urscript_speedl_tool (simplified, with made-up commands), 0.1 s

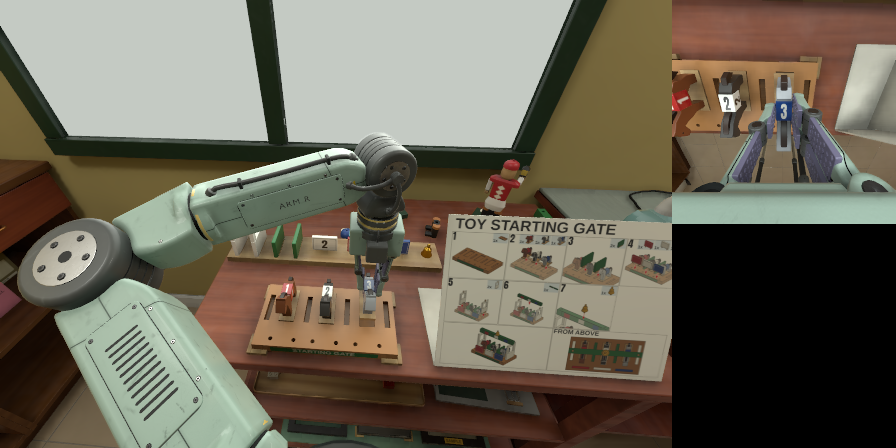R 65 412 340, 0 100 0, 100 0 -6, 20. Base. Camera 529, 0 62 78, 100 0 0

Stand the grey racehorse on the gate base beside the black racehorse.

speedl(in_tool([0.065, -0.054, -0.071, 0.01, 0.00, -0.99]), a=5)
rq_move(214)
set_base([0.000, 0.000, 0.00])
